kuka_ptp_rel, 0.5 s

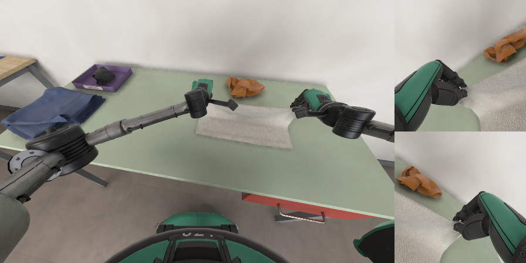R joints 27 93 -42 122 4 -38 93, 530 -391 926, 48 -7 -88, 86 -15 48, 0, tips 14 37 124, 22 51 126, 2 51 126, -12 47 122, -28 49 109. L joints 64 22 -74 101 1 -68 70, 592 -43 923, 47 -8 -88, -86 15 -48, 0, tips 16 -41 125, 21 -55 127, 4 -50 126, -13 -47 122, -28 -49 109. Torso joints 244. Base. Head 0 46. Camera 134 0 1287, 60 0 -80, 0 -100 0

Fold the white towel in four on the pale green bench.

R: PTP_REL {A1 -3.36, A2 -0.91, A3 -4.98, A4 -0.17, A5 -17.86, A6 -1.98, A7 14.34}
L: PTP_REL {A1 -4.94, A2 1.11, A3 -2.94, A4 0.79, A5 -10.23, A6 1.86, A7 5.64}
L: GRIP(0.1)
